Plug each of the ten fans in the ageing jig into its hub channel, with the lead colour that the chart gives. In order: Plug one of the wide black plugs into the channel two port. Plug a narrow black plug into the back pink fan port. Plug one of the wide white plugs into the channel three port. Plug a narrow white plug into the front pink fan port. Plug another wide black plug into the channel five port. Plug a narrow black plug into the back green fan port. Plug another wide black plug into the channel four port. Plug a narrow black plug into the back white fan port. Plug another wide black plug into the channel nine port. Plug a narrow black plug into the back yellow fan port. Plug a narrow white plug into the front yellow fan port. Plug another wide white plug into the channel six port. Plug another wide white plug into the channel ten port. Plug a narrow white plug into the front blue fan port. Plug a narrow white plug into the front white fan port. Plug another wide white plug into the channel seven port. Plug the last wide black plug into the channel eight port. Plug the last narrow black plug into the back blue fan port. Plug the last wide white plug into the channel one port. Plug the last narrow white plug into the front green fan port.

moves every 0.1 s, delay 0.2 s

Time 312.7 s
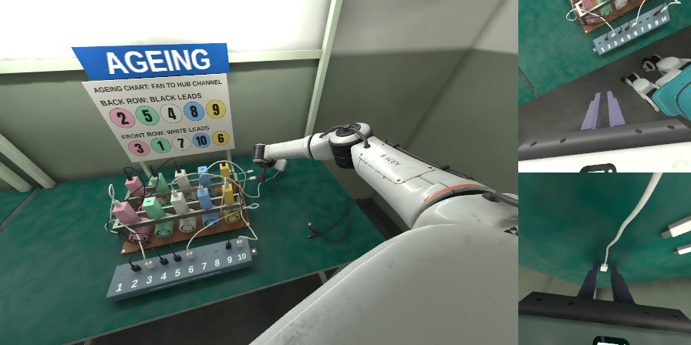C542 R523638416538573557416500555028e549553335 L400559250500600500600500495015e372520186 E469542

hold
hold
hold
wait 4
R500495499
R500489498
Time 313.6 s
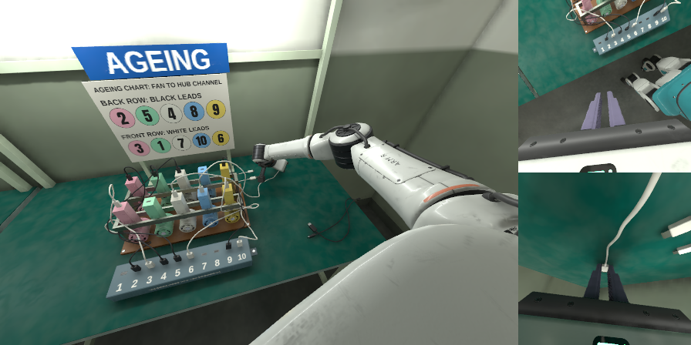C542 R523638416538573557417500555015e549553335 L400559250500600500600500495015e372520186 E469542

R500479495500497500500
R500471491499492500500
R501464485498483500500
R502460480498474500500e559467492 Le500500499
R504459475497466500500
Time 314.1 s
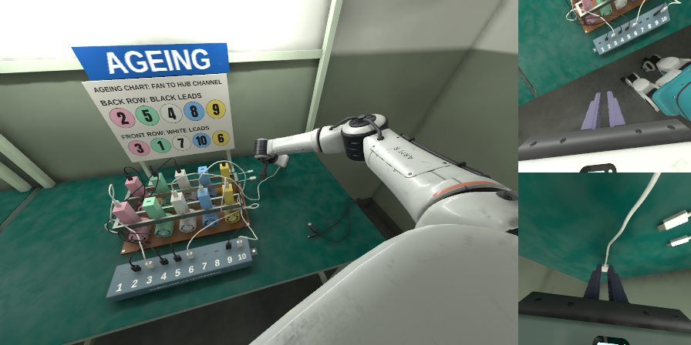C542 R523630413534573559413500550015e556547336 L400559250500600500600500495015e372520186 E469542

R505460472496461499500
R504462473496460499500
R503465475496461500500
R503469478497463500500
R503472481497465499500
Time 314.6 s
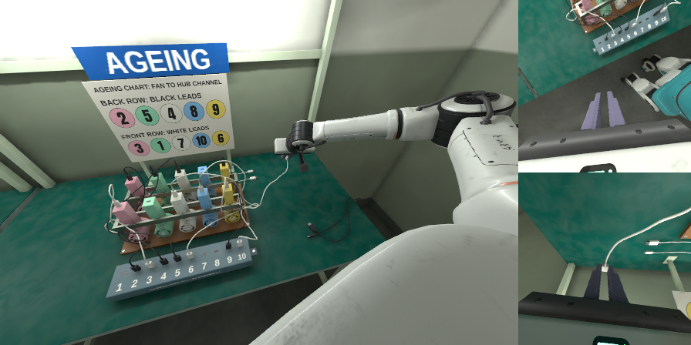C542 R525607400494576564401502488015e593534324 L400558250500600500600500495015e372520186 E469542

R502476483497466498500
R502480484498466497500
R503484484498465496500
R502487484498462495500
R501489483499459493500
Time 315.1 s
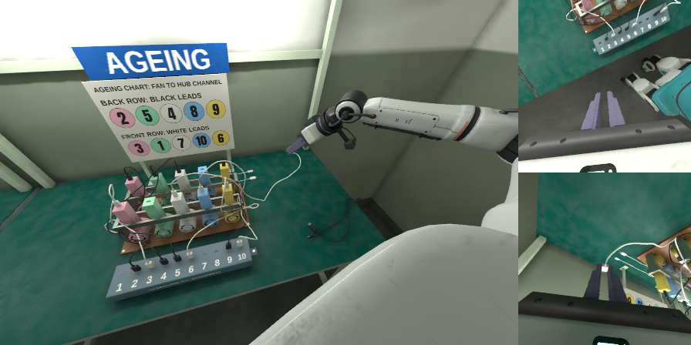C542 R527593389459580543430503429015e610535309 L400559250500600500600500495015e372520186 E469542

R499491482499458492500e483489517
R499492482499457492500e478486521
R498491482499457492500e473485523
R496492481500458492500
R493495477503459491500
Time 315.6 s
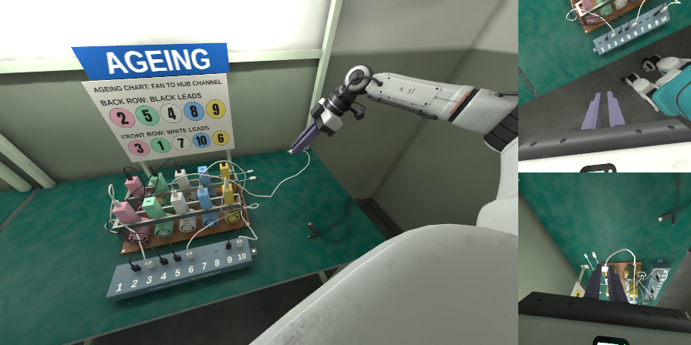C542 R527587379451587504500505400015e604531315 L400558250500600500600500495015e372520186 E469542

R490498472506460490500
R487500467510460490500
R485502462514461490500
R484504459516462491500e499491499
R483506457516463491500
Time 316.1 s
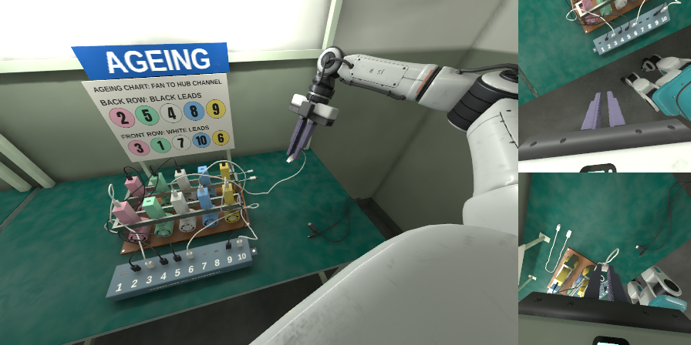C542 R523585365475595481572505431015e592525323 L400558250500600500600500495015e372520186 E469542

R480508455517466492500
R476510454517470494500
R470513454517476496500
R465517453517481498500e463487515
R461520453517486501500e446483516
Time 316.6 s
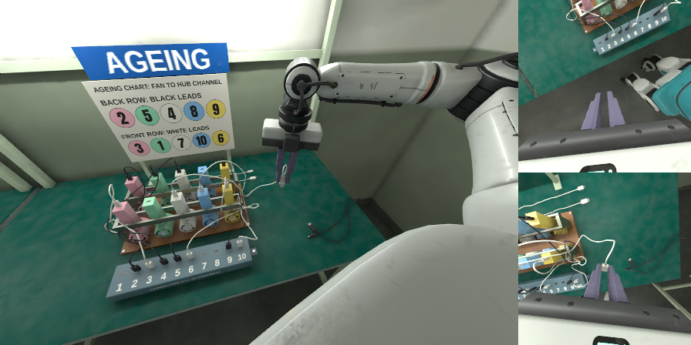C542 R512588341497600507600503493015e588521325 L400558250500600500600500495015e372520186 E469542

R458521454517490503500e426486516
R456521459517492503500e408495512
R455521464516494503500e400509503
R453520470516496504500e400516489
R450519475517497505500e404520475
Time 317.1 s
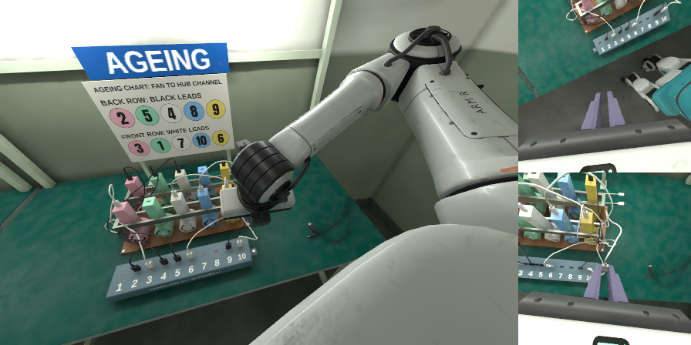C542 R490599316492591540598500520015e551514333 L400558250500600500600500495015e372520187 E469542

R452520481516498505500
R456521487514499504500
R464522496511500503500
R474524503507500502500
R484523507504499502500
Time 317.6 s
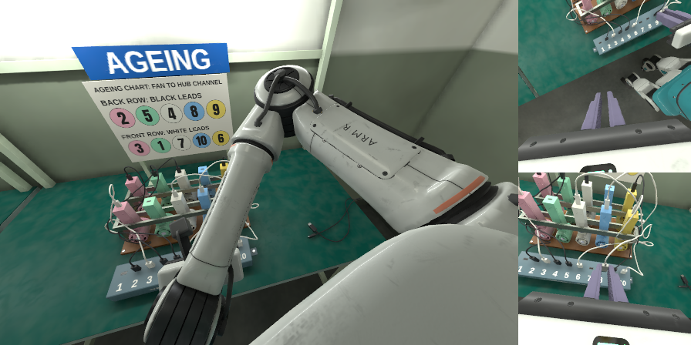C542 R464611304484574565597499524015e503526320 L400559250500600500600500495015e372520187 E469542

R492519509501499501500e499515500
R497514507e505514506
R500509503
hold
R500501500
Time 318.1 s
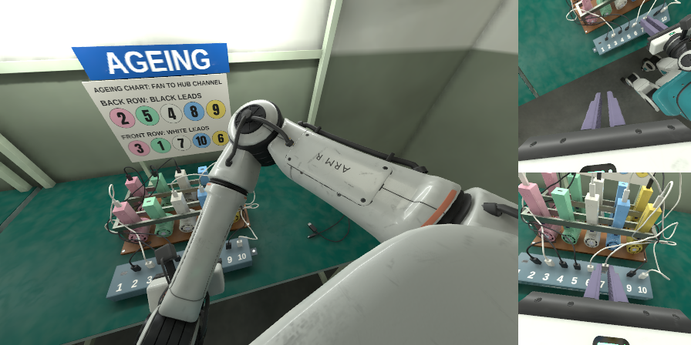C542 R455622306482569570597500524015e497536316 L400559250500600500600500495015e372520186 E469542

hold
hold
hold
R500502501
R499505502
R499507502
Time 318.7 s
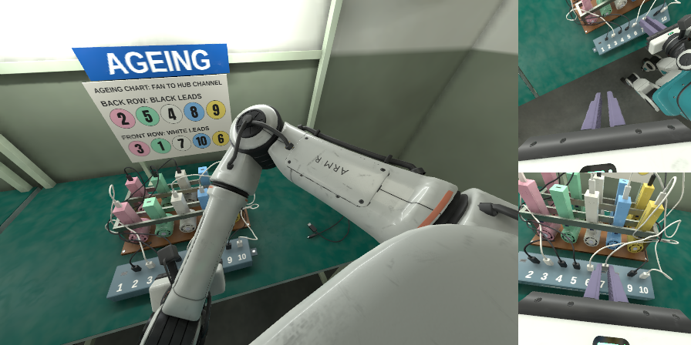C542 R455623306482569570597500524015e497537316 L400559250500600500600500495015e372520186 E469542

R500508500
R500509500
R500511500
R500512500
R500513500
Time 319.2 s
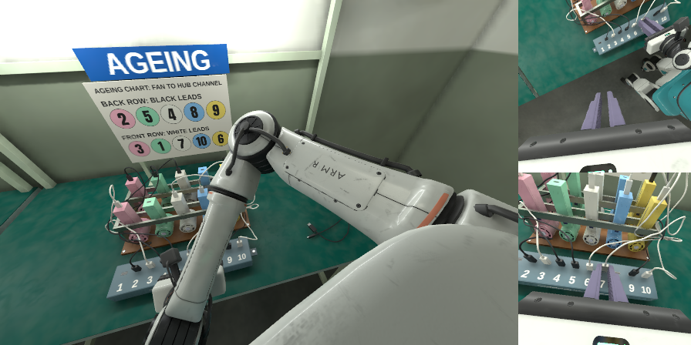C542 R455626307482568571597500524015e496539315 L400559250500600500600500495015e371520187 E469542

R500510500
hold
R500507501
R500503501
R500500501
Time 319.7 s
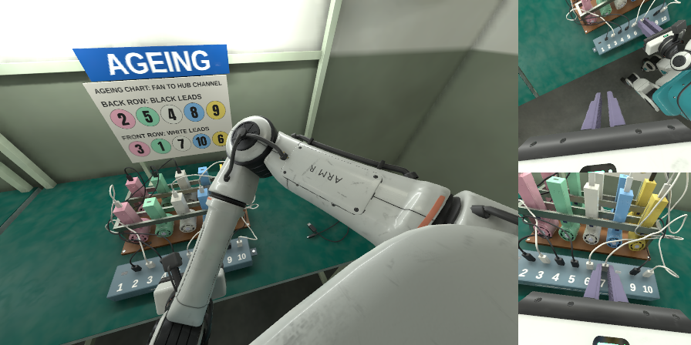C542 R455628307482567572597500524015e495540314 L400559250500600500600500495015e371520187 E469542

R500498500
hold
R500498500
hold
hold
R500498500501500500511
